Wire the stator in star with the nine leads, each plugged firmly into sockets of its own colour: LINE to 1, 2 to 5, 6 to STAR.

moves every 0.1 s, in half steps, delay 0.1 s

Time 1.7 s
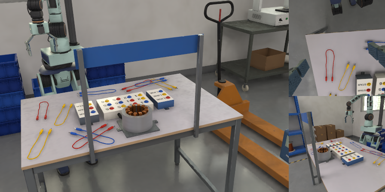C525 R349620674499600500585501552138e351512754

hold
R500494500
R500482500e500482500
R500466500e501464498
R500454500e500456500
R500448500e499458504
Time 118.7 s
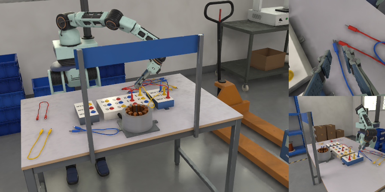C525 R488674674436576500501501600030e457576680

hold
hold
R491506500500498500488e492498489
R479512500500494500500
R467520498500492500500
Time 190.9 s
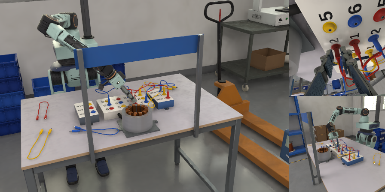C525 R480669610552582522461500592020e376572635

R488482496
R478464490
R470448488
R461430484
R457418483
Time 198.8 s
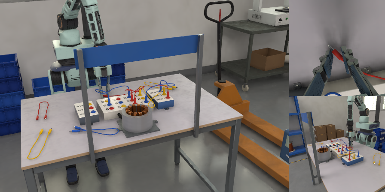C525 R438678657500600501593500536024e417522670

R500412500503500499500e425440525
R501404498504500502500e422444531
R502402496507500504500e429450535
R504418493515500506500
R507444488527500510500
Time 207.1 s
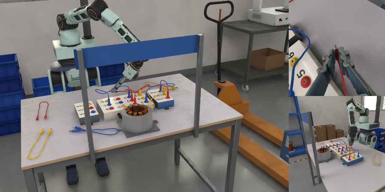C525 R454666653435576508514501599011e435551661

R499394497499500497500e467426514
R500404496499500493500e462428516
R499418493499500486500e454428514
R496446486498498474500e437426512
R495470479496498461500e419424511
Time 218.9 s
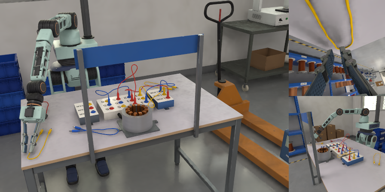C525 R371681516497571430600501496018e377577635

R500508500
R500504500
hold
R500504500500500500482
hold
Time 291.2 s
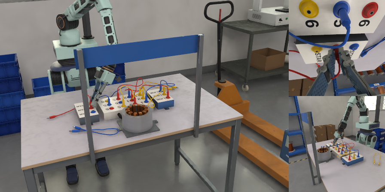C525 R429669605456582463563499422011e438538673

R500500500500500500509
hold
hold
R500500500500500500504
R503494504
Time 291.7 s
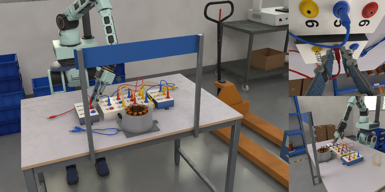C525 R429669605456582463563499422022e438538673

R510484507
R517466514
R525448520
R531434526
R533422527502500501506
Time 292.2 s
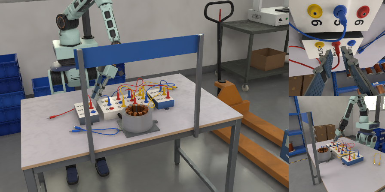C525 R434658609456582463563499422024e436530679

R528420524503494499500
R518428521505486496500
R496450512509474491500
R478468502514464487500
R468484496518458487500
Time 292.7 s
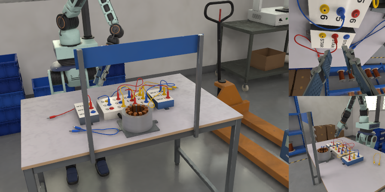C525 R436641614469587462576499435030e423514686

R466494495520454488500
R466500495523452487500
R465500493522452489500
R466498491521454491500
R468498492523452494500
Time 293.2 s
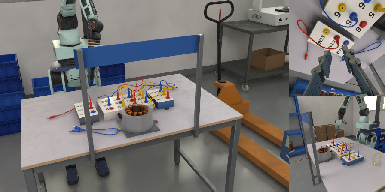C525 R427640612493596471597499474030e400507680

R466498491524452497500
R468500492524452497500
R469500490525452500500
R469500490524452502500e438530455
R471500491523452503500
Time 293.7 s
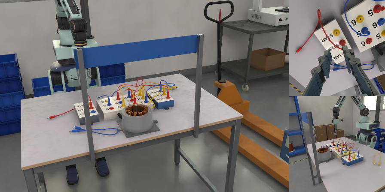C525 R418640610502600493598500519030e380512669

R470500493522452505500
R470502493522452510500
R472502494521452511500
R472502492520452513500
R472502492517454514500
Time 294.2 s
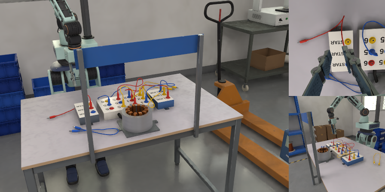C525 R410640608491599513579499561030e375521659

R473502495517454516500
R472500496515452519500
R473502495512452520500
R475502496512452520500
R474502497509454521500e521514491
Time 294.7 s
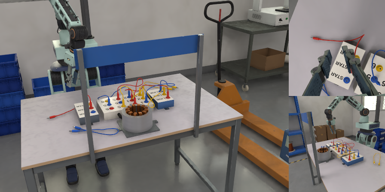C525 R403641607470594518549499587030e380527654

R471502498507454522500
R473502499506452523500
R473502499503454524500
R473502499501454523500
R470502500501452523500
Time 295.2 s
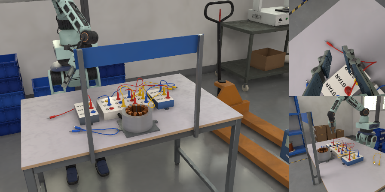C525 R395641606443582502502499600030e387528654

R470502502498452524500
R472504501495454522500
R472508501493456521500e514488512
R471516503492460519500
R478540502492468514500
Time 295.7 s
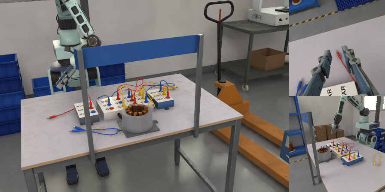C525 R387643606433568471460499592030e392524657

R486564501494478511500
R491586500498486508500
R493600501498492504500e523578453
R496594503499494502500e518576458
R497578501e517566468
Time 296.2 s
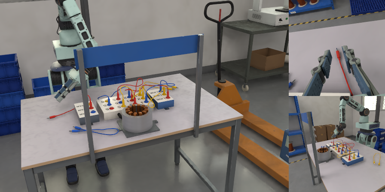C525 R384666607433562460448499585030e400541647

R500552500498498499500e512544482
R500530500
R499512502
hold
R500500500
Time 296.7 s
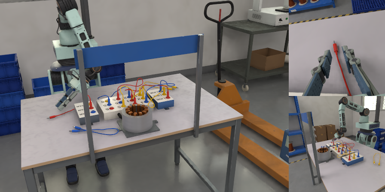C525 R384674607433562459447500585030e402548644

hold
R498500499500500500494
R494504494
R487508491
R479514484497498501500
R473520479
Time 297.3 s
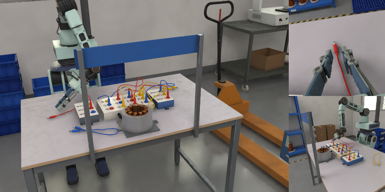C525 R382675605433562458447500585024e401550643

R474522477500498500500
R475522480
R484520487
R492518494
R499512497
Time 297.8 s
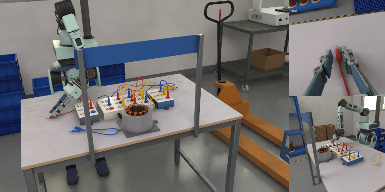C525 R376681600434562457446500584024e399555641

R500508500
R500504500499498502500
hold
R500500500500500500500
R500500500500500500476
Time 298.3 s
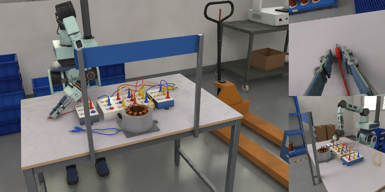C525 R376683600434561457445500584024e399556641

R500500500
hold
hold
hold
hold
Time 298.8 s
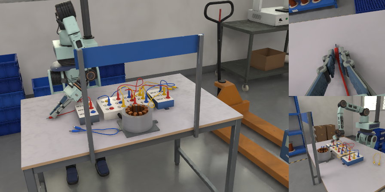C525 R376683600434561457445500584011e399556641

R500502500
R500506500
R500512500
hold
hold
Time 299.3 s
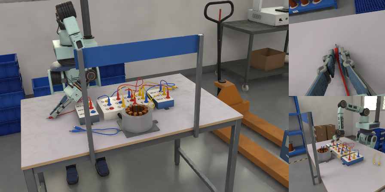C525 R376683600433560456445500584011e400557641

R500502500
R500486500e487484502
R500454500
R500426500501500498500
R503408499502502496500
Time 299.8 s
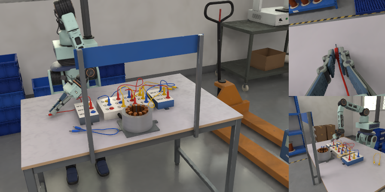C525 R376674600434561456445500583011e397548644

R505398498
R505390498501502498500e473410549
R504390500e471414555
R504394500503500499500e475420559
R510400499505502496500e477428560
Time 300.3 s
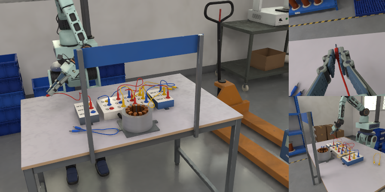C525 R377647600435564458446501584011e392527655

R525418495509504487500
R541440495514504478500
R559464496520506467500
R572486493524506460500
R580494491525506454500
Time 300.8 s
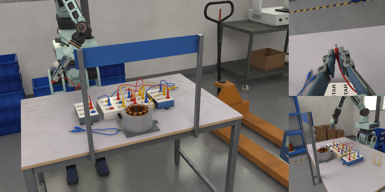C525 R390630599452583472450500586011e382512668

R583498493526508452500
R581498493526508452500
R582500492524508451500e446530469
R579500493522508451500
R576500493522508451500
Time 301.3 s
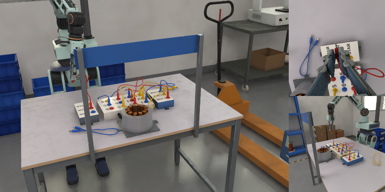C525 R412629597492600495456501590011e370518662

R579502493522508451500
R581504493523508449500
R580506495523508449500
R574506497519506451500
R567520498517506457500
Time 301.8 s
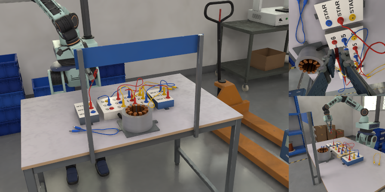C525 R434629596538591514462501593011e358534651

R556538496515506463500
R538560498510506473500
R521574500506504485500
R510560503501502494500
R504538500
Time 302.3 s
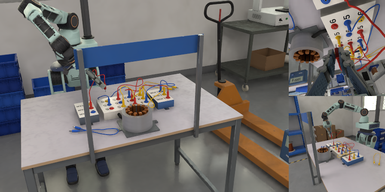C525 R444644595557580520466501594011e353552644

R500518500
hold
hold
R499500502
hold
hold
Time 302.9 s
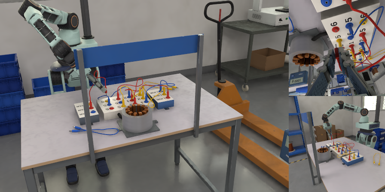C525 R444646595557580519466502594011e353553643

R505514503503500499500
R511530506504500500500
R516544509
R518550512
R516552513
